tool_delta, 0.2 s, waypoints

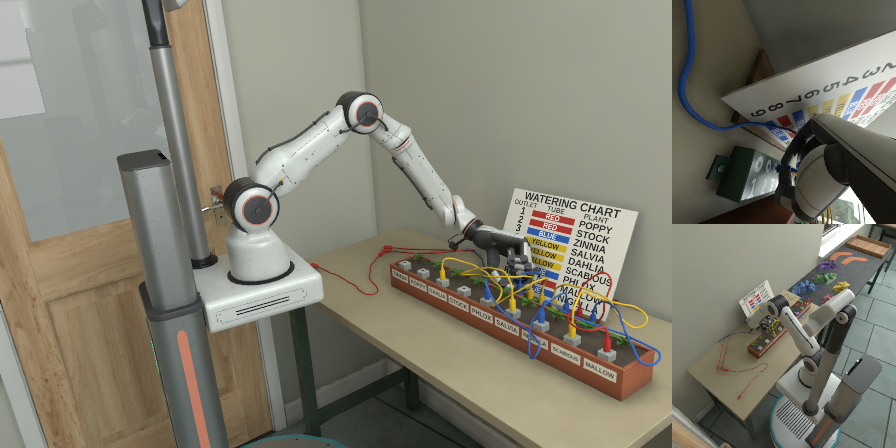R 423 709 1366, 6 65 -76, 100 -1 7, 0, tips 22 55 154, 26 82 158, 9 64 89, -14 61 80, -31 60 72. Base. Camera 1558, -3 33 94, 100 10 0

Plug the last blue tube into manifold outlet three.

R507496508501500499501t507527484i506472481m500500500r500500500l501500500 B500500500
